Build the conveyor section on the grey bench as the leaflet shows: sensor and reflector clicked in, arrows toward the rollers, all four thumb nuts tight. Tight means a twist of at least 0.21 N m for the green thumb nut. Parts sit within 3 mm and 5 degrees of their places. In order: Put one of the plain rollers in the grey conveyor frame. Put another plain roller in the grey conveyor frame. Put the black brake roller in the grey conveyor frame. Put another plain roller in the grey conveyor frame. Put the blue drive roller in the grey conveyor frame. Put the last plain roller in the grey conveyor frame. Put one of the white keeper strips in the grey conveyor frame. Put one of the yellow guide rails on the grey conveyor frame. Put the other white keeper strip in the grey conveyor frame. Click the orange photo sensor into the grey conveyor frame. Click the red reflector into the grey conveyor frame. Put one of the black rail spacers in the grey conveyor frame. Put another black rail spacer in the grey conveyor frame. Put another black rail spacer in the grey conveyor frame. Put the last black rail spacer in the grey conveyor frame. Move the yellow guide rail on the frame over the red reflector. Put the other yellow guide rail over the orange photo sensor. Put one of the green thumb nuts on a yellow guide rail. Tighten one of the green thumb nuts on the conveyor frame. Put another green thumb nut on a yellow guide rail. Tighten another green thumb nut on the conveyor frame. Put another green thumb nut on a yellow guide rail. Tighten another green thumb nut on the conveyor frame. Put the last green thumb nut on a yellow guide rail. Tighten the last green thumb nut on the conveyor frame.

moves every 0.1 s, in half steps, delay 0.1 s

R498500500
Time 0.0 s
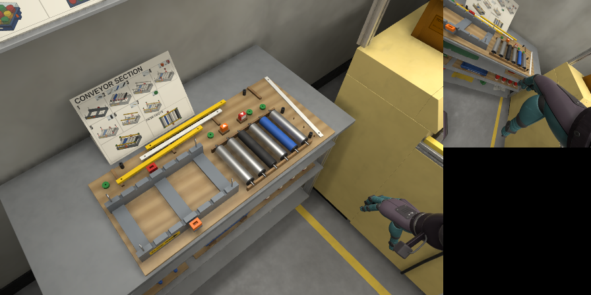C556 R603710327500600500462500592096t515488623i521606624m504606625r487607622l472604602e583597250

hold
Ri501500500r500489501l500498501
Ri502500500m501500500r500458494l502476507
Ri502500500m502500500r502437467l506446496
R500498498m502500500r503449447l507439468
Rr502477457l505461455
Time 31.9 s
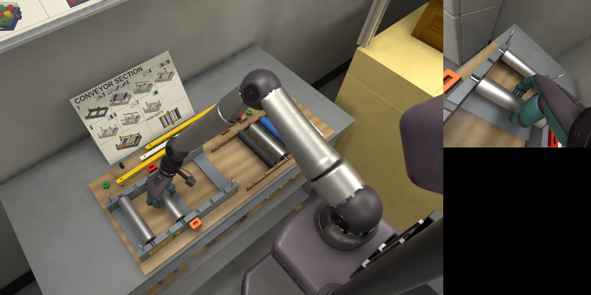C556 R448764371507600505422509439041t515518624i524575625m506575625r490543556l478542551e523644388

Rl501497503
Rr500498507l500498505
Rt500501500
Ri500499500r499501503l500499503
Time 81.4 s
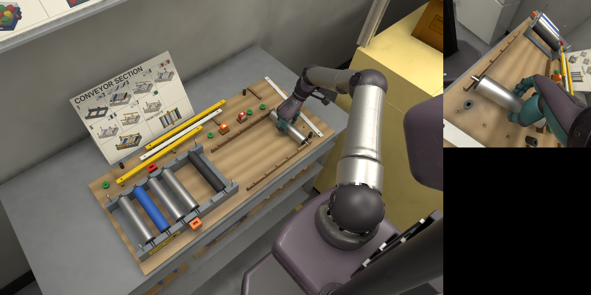C556 R567771459507600505422508437042t515518625i524576626m507576626r490540566l479539560e599664408

Rt500507500i499494500m500494500
hold
Ri500494500m500494500
Rt501510498i500495499m500496498l500500499
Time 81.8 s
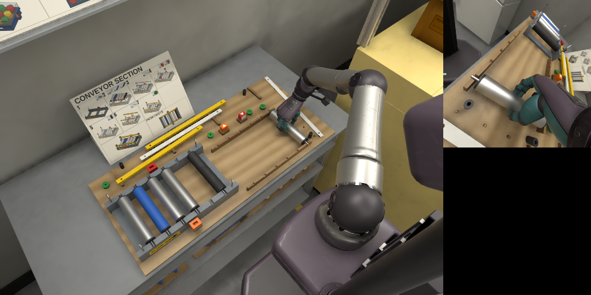C556 R567771459507600505422509438036t515521625i524572626m507572626r490540566l479539560e599664409

Rt502526492i499488497m499489496r500500497l500500498
Rt504538485i498482494m499483493l501500497
Rt503535487m499484494r500500497
Ri498481495m499482494r500500497l501501497
Rr500500497
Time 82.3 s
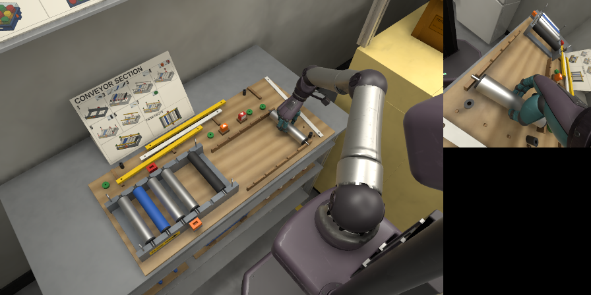C556 R567772459507600505422509438033t515524624i524572625m506572625r490540563l479539557e599664408

Rt503532488i498482495m499483494r500500497l500500498
Rt503530490i498483496m500484495r500500497l500500498
Rt503528491i498484496m500485495l500501498
Rt503527491i498485496m500486495r500501497l500501498
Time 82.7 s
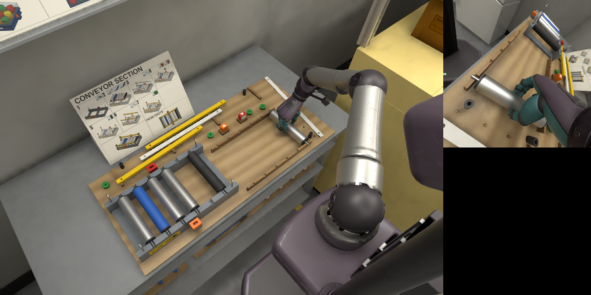C556 R567771459507600505422509438033t515523625i524572626m506572626r490540559l479540554e599664408

R499496497t502525493i498486497m499487496l500501498
R501480498
R499458497r500501499l500501499
R494434493499500502500t502525493m500488496
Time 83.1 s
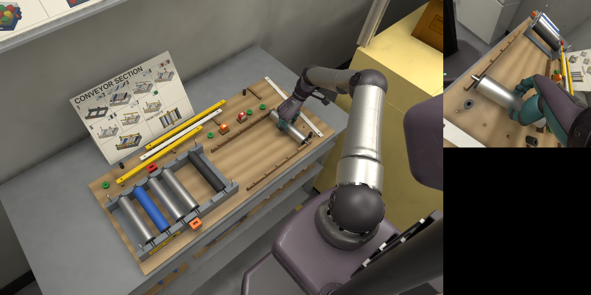C556 R567770459507600505422509437034t515523625i524572626m506572626r490541557l478541551e599664408

R481420485t502525493i499487497r499502499
R456414467497500503500
R429414448496500505500
R408422432495500506500
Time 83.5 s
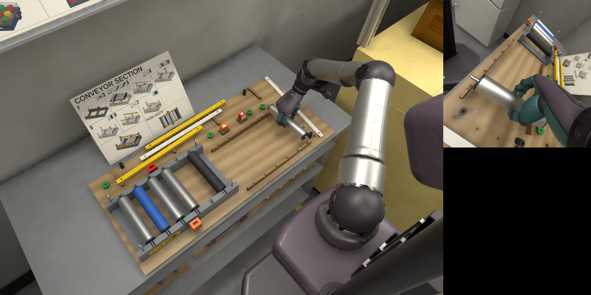C556 R563759456506600504422507437034t515523625i524571626m507572626r490543556l478542551e600655407

R395434421
R389446416496500505500
R385454414496500505500
R383460414496500505500
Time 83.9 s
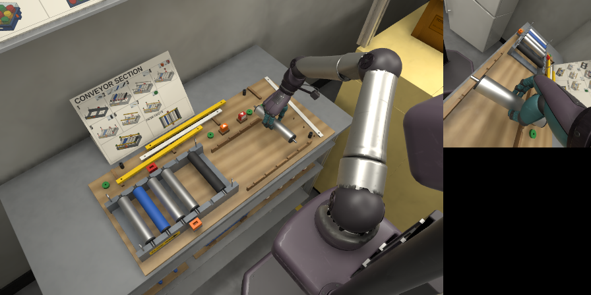C556 R547749444503600502422504437034t515523625i524571626m507572626r490543556l478542551e597642403

R383464414496500505500
R383468414498500505500
R383472414498500505500
R382474411498500505500
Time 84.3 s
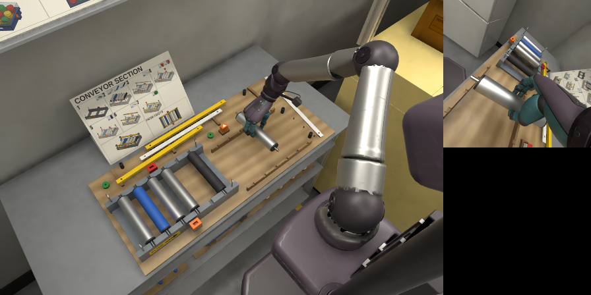C556 R528743431501600500422501437034t515523625i524571626m507572626r490543556l478542551e592635401

R382476413496500505500
R382480413
R382482413498500505500
R382488411498500505500t503524493
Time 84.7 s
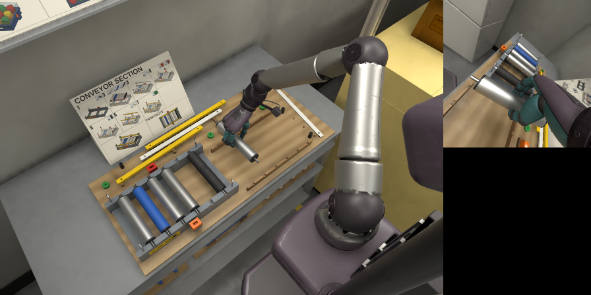C556 R509740417499600498422498437034t515523625i524571626m507572626r490543556l478542551e584631400

R382494411497500507500
R382504413495500506500
R383516414495500506500t503526493i498487497
R390534419495500506500e420536512
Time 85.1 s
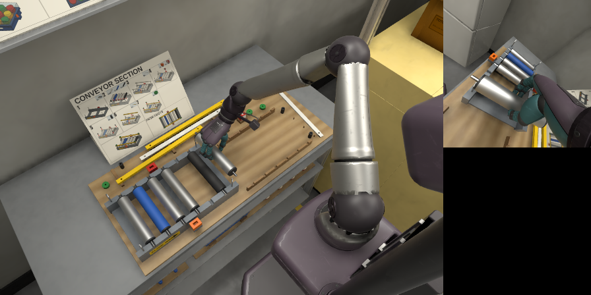C556 R490740404496600496422494437034t515523625i524571626m507571626r490543556l478542551e574631401

R400552426497502507500
R426568442497500507500
R450574460498500505500
R475564478
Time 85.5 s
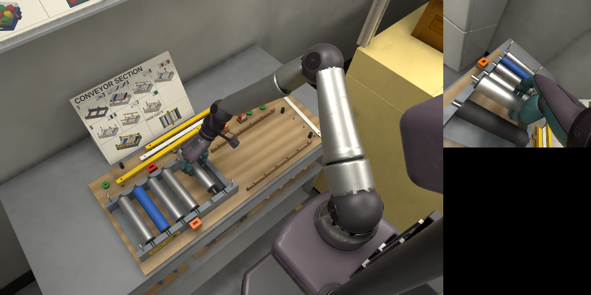C556 R474749392493600494422491438034t515523625i524571626m507571626r490543556l478542551e561638403

R489548491498500504500
R498528495
hold
hold
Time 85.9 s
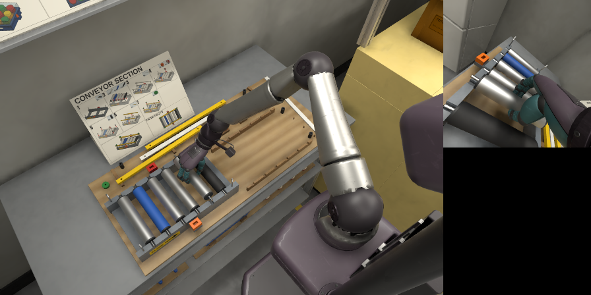C556 R472757391491599493423489438034t515523625i524571626m507571626r490543556l478542551e558646406

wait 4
R504498502
hold
hold
R504496500
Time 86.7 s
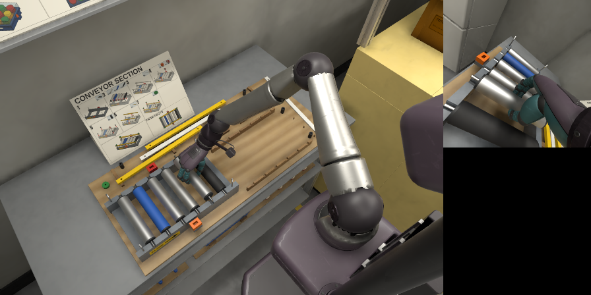C556 R472757391491599493423489438034t515523625i524571626m507571626r490543556l478542551e558647406

hold
hold
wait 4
R501508498
R499516497
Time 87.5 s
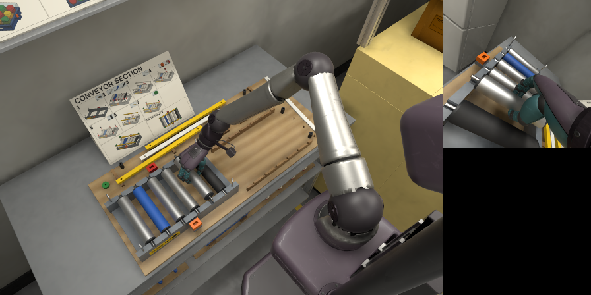C556 R472757391491599493423489438034t515523625i524571626m507571626r490543556l478542551e558647406

R499524497
R499526497
R501526498
R503522499
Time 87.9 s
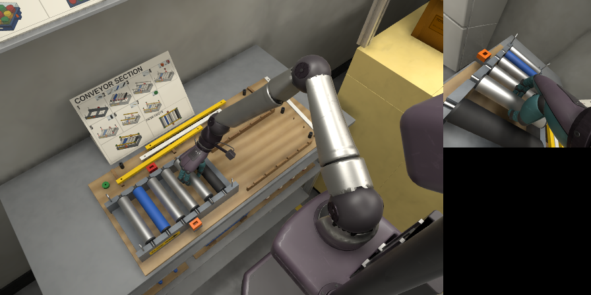C556 R472761391491599493423489438034t515523625i524571626m507571626r490543556l478542551e558650407

R503516499
hold
hold
hold
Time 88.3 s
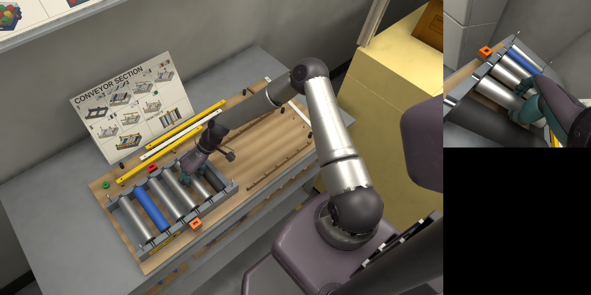C556 R472764391491599493423489438034t515523625i524571626m507571626r490543556l478542551e557653408

Rt502519495i499490498m499491497
Rt500507499i500497499m500497499
Rt500499500i500501500m500501500
Rt500497500i500503500m500503500
Rt500496500i500504500m500504500
hold
Ri500501500
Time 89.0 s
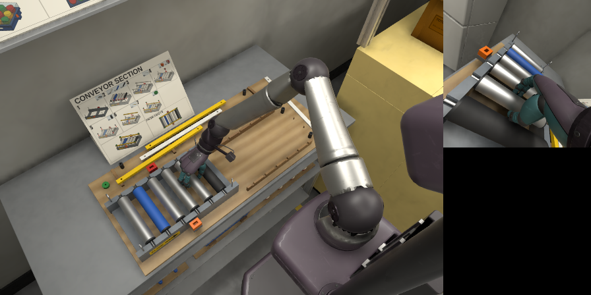C556 R472764391491599493423489438041t515520625i524575626m507575626r490543556l478542551e557653408

Rm500502500
Rt500497500m500502500
hold
R503488499
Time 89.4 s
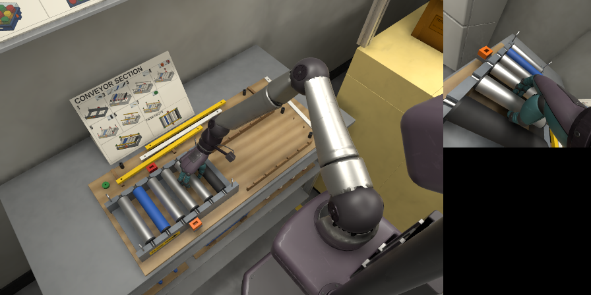C556 R472764391491599493423489438042t515519625i524576626m507576625r490543556l478542551e557653408

R503468499t500497500m500502500
R504446502500508500500m501500500
R505430502500522500500t500500499m500498500r500499502l500499501
R510424507500536500500t500504499i499498499r501497510l501497508
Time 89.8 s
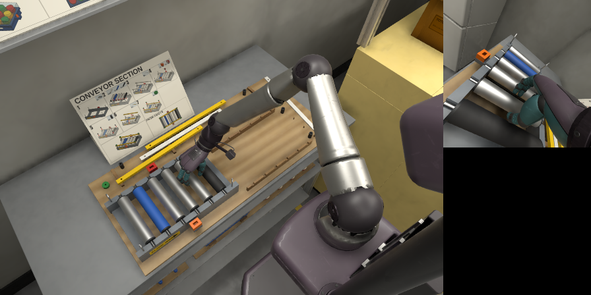C556 R472759391491599493421489439045t515516625i524576626m507577625r490543556l478542551e558650407

R517424512501544498500t500511498i499494499m499496499r500498508l501498507
R524430520501546498500t500503500i500497500m499498500r500499507l501499506
R530436527501548498500t501510499i500494500m499494499r500501500l500500501
R536442532500548500500t500497501i500502500m500499500r500500501l500500501
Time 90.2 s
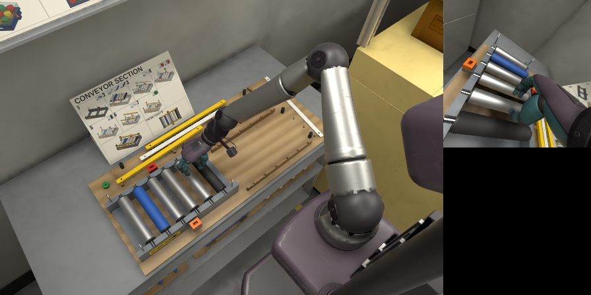C556 R474747393491599496409490459035t515523624i524572625m506574625r490540565l479539559e564638403

R541448536500546500500i500502500r500500501l500500501
R545456541501546498500
R545464541501546498500
R544470542501548498500
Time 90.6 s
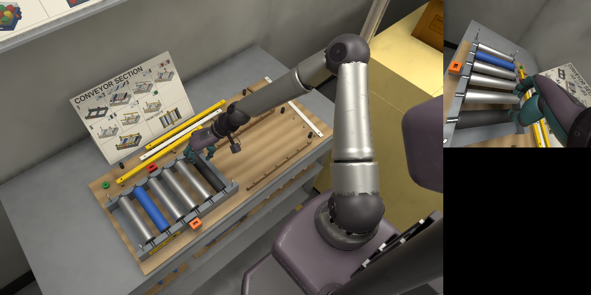C556 R480739400490600498402490484036t515521624i524573625m506572625r490540566l479539560e572628399

R544474542501548498500
R547476546501548498500t500501500i500499500
R551478547500548500500
R554480551500548500500m500499500
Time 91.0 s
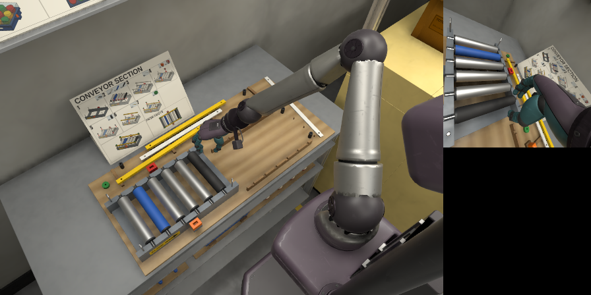C556 R487735407491600501401491510036t515521624i524572625m506572625r490540566l479539560e578622395

R556484554500548500500
R561486559501548498500
R564488562501546498500
R567490566499548497500t500503500i500499500
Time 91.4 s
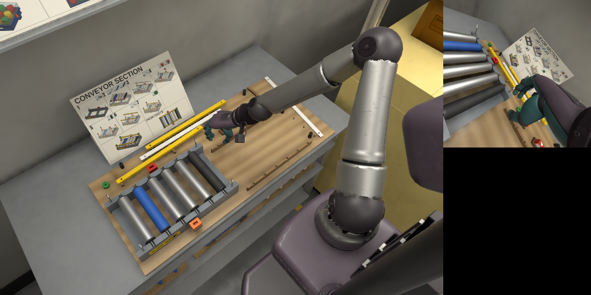C556 R496732416492600503407491536035t515522624i524572625m506572625r490540566l479539560e584618392

R569492567499548497500t500507499i500497500m500497500r500500498l500500498e519484482
R572494573499548497500t500502500i500499500m500499500r500499500l501500500e517486486
R576496574501548498500t500498500r500500501e517490488
R579500578500548500500r500500501l500500501
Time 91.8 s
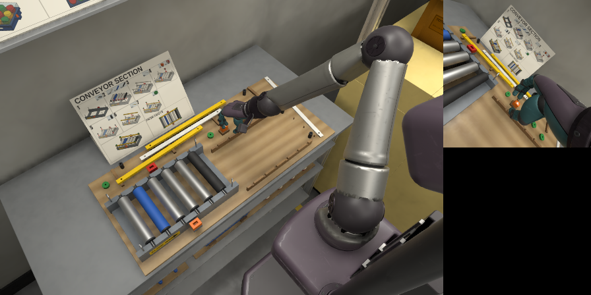C556 R507731427494600504420493559029t515526624i524570625m506570625r490540565l479539559e587615389

R582502581500548500500t500498500
R584504585500548500500
R586504586501548498500
R586506586499546497500t500503500i500499500m500499500
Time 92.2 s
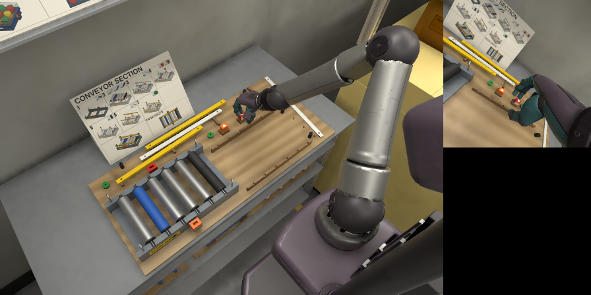C556 R520732441495600505438493578032t515523624i524571625m506570625r490540566l478539560e589614387

R584508585499546497500t500508499i500497500m500497500r500500498l501500498
R583510582498548499500t500502500i500499500m500499500r500500499l501500500e479504508
R581512579500548500500t500498500r500500501
R579512578501548498500r500500501l500500501
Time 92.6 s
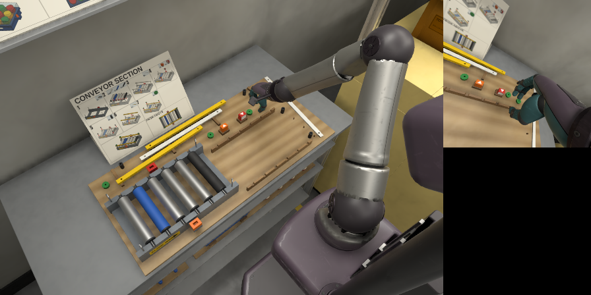C556 R533734455497600505460494592026t515528624i524569625m506569625r490540565l479539559e586614387

R576514574501548498500
R570516572501548498500t500503500i500499500m500499500
R568518568500548500500t501508499i500496499m500497499r500500498l500500498e457522522
R565520565500548500500t500502500i500499500m500499500r500501500l500501500e461526524
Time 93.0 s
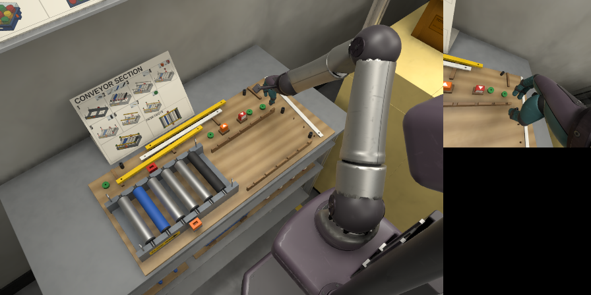C556 R545736467499600505486495599028t515526624i524569625m506569625r490540566l479539560e581616390

R562520561498548499500t500498500r500500501l500500501e466532526
R559522558498548499500t499496501m500501501r500500501l500500501
R556524554499548497500
R552526550500548500500t500502500i500499500m500499500
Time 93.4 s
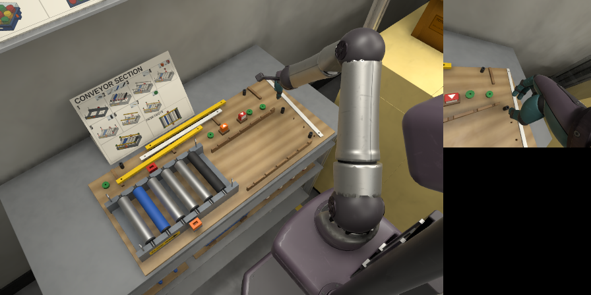C556 R555740477500600504512496599027t515526624i524568625m506568625r490540566l479539560e576620394

R548528548500548500500t500501500m500499500
R545530545500548500500
R543532541500548500500
R542536539500548500500
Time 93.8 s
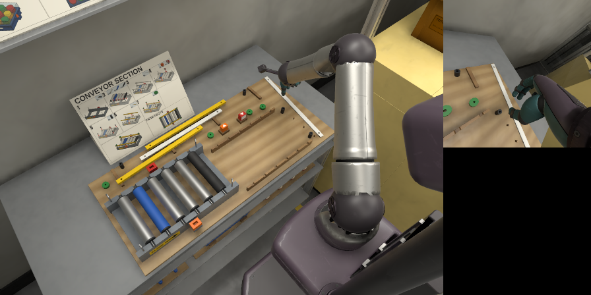C556 R563745485501600504538496592026t515527624i524567625m506567625r490540566l478539560e575628399

R541542541500546500500
R542550539498546499500m500499500
R540558538498546499500
R536564532500548500500t500503500i500499500
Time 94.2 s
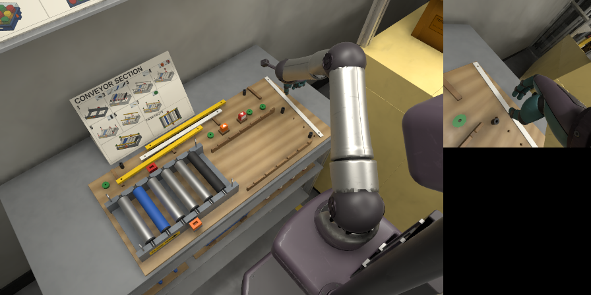C556 R569752492502600502560497580025t515527624i524567625m506567625r490540566l478539560e575639405

R528568526500548500500t500501500
R520568518500546500500t500503500m500499500
R513564510500542500500t500499500
R507552503500532500500
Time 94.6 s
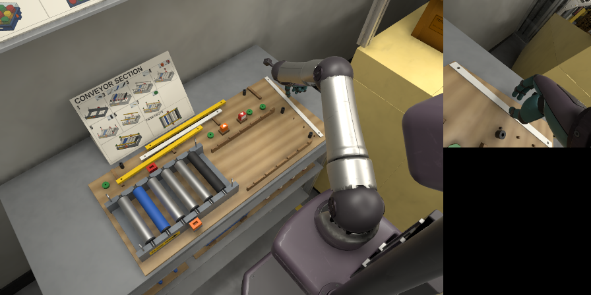C556 R574763497502600501579497561022t515529624i524566625m506566625r490540566l478539560e573654410

R503532499500520500500
R501516498
hold
R501504498
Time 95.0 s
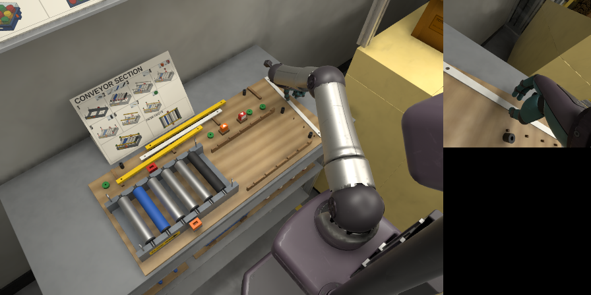C556 R575768497502600501585498552024t515527624i524566625m506566625r490540566l478539560e571664412

R501510498
R501512498
hold
hold
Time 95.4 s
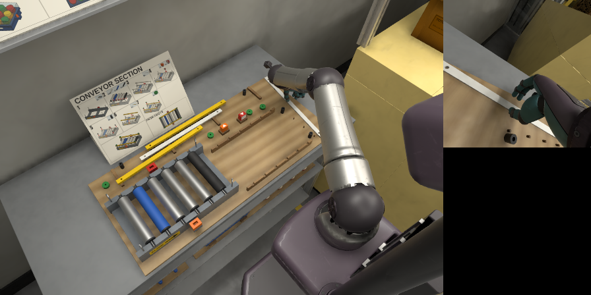C556 R575770497502600501586498552024t515527624i524566625m506566625r490540566l478539560e571665412

hold
hold
hold
hold
R500498496
hold
hold
R499498497
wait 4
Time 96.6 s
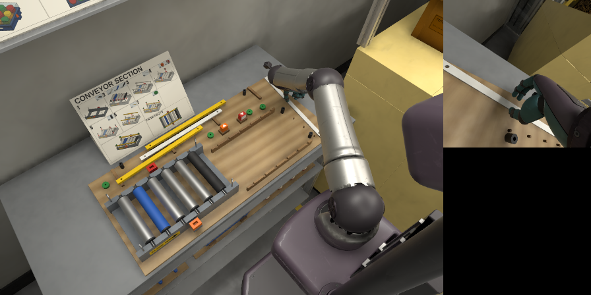C556 R574770497502600501585498552024t515527624i524566625m506566625r490540566l478539560e571666412

hold
R499510497502500501500
R497522497
R497528497
R499526497
hold
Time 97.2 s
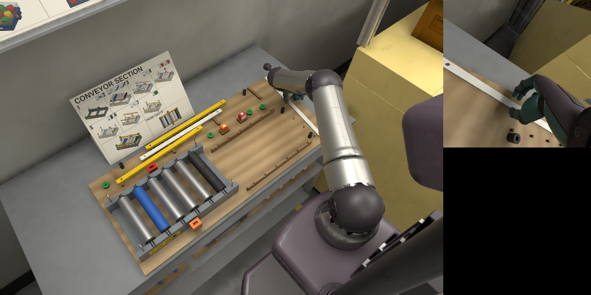C556 R574773497502600501585498552024t515527624i524566625m506566625r490540566l478539560e571668412

hold
hold
R499500497t500505500i500496500m500495500
hold
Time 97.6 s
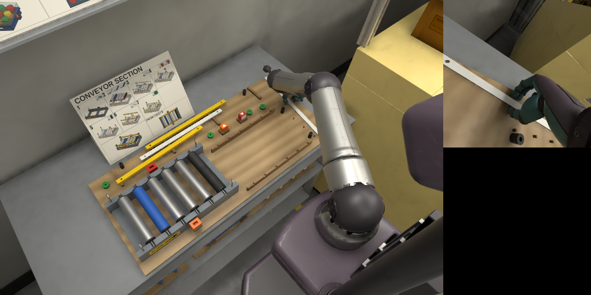C556 R574775497502600501585498552024t515527624i524566625m506566625r490540566l478539560e570670412

Rt500505500i500496500m500495500
Rt500505500i500496500m500496500
Rt500502499i500499500m500499499
Rt500506498i500498499m500497498r500500498l500500499
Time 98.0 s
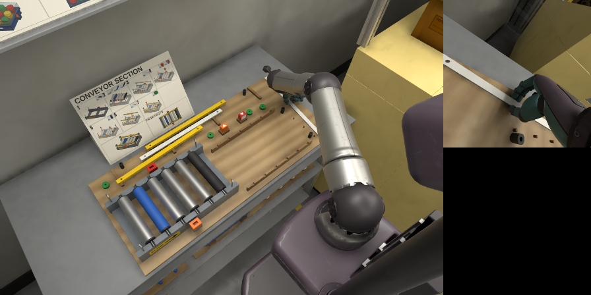C556 R574775497502600501585497552014t515532625i524561625m506561626r490540566l478539560e570670412

Rr500500497l501500497
Rt501506498i499497499m500496499r500500497
Rr500500497l501500497
hold
Rr500501498l500501498
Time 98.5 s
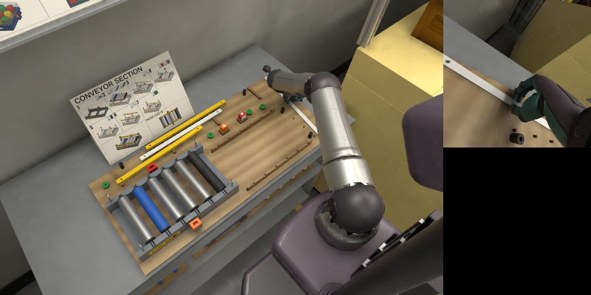C556 R574775497502600501585497552008t515536623i523559624m506559625r490540563l479539557e570670412

Rt500503500r500501498
Rt500504500i500499500m500497499r500501498l500501498
R502502495t500505499i500498500r500501498
R514502489t500505498m500496498r500501497l500501498
R530502478l500501498
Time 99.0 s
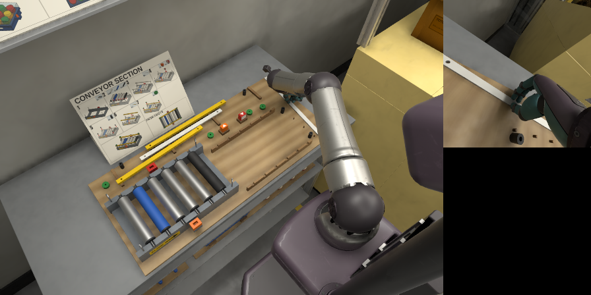C556 R574775497502600502585497552005t516539623i523558624m506559625r490541559l479540554e570669412

R544502452i500499499r499501498
R556502427r499501498l500501499e517432492
R563502406
R564502395
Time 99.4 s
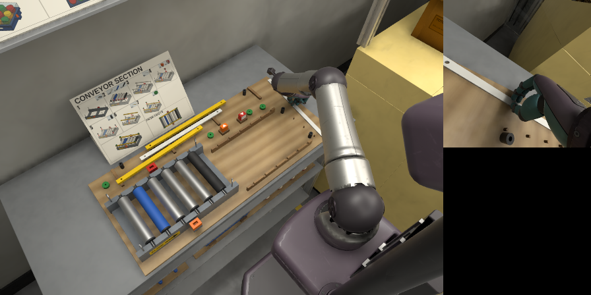C556 R579775492502600502585497552004t516539623i523557624m507559624r490542557l478542552e573663412

R566502389
R567502388
R567502388
R565502391
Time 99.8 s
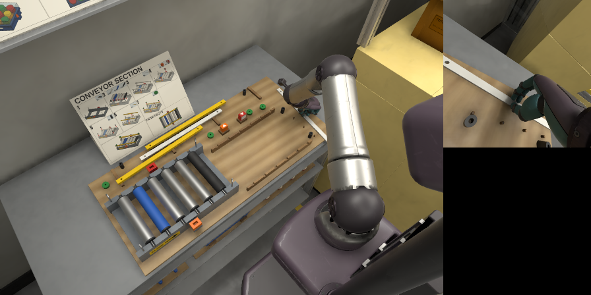C556 R589775476502600502585497552004t516539622i523557624m507559624r490543556l478542551e574651409

R558502403
R547502422
R530502448
hold
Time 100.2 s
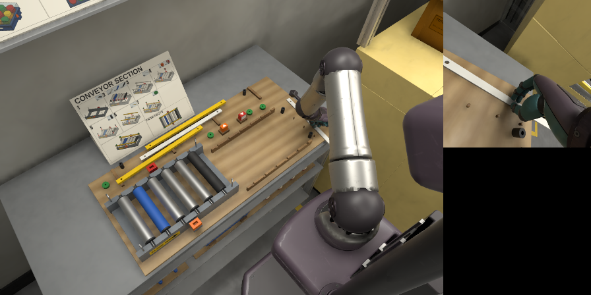C556 R598775461502600502585497552004t516539622i523557624m507559624r490543556l478542551e574644407

R507500485t500502499i500501500m499498499r500499502l501499501
R503496493t500495501i500506501m499503500r500499504l501499503
R502492495t499490502i501508502m500506501r500498508l501498505
R503486497t499489502m500507501l500499503
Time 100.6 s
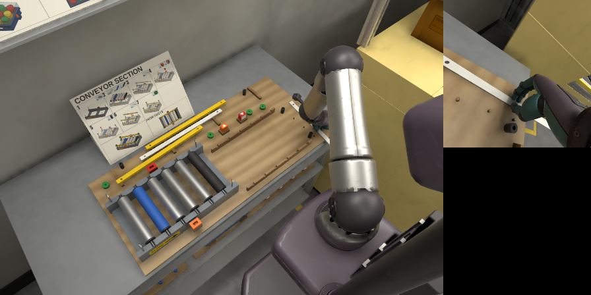C556 R600775458502600501585498552005t516539622i523559624m506559624r490542558l479541553e574643406

R505472494m500504501
R508462486501500498500i500502500r500500502l500500502
R518462466i500501500r500500502
R531470446502500496500
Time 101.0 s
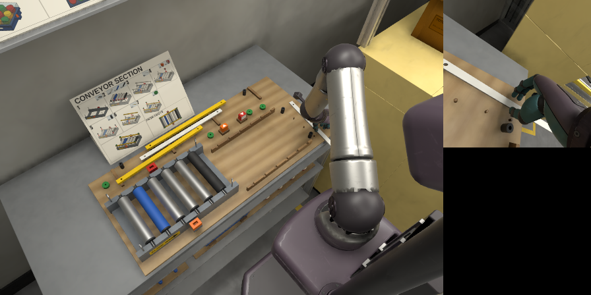C556 R601772457502600501585497552022t515528624i524565625m506566625r490540564l478540556e575639405

R543484425502500496500l500500501
R546496418503500497500l500500501
R539510430503500497500
R527520451
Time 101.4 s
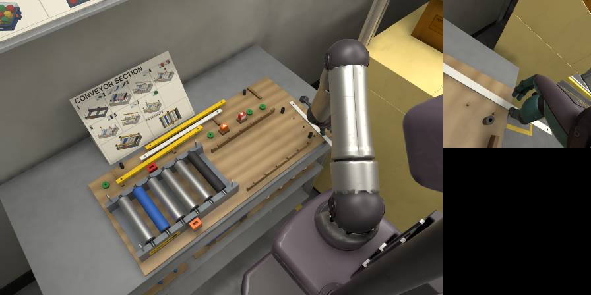C556 R606768447504600503585495552023t515528624i524566625m506566626r490540566l478540558e575634403

R515518472l501499501
hold
hold
hold
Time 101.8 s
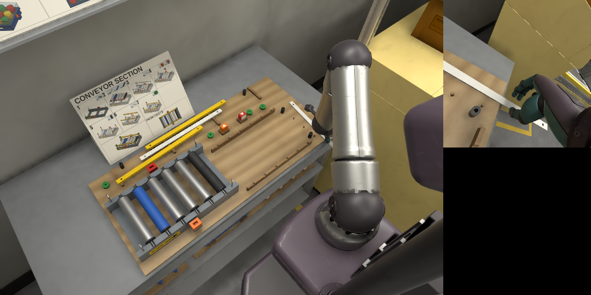C556 R610771441505600504585494552023t515528624i524566625m506566626r490540566l479539559e576636403

hold
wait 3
R501510498
R500522500498498499500
R500530500
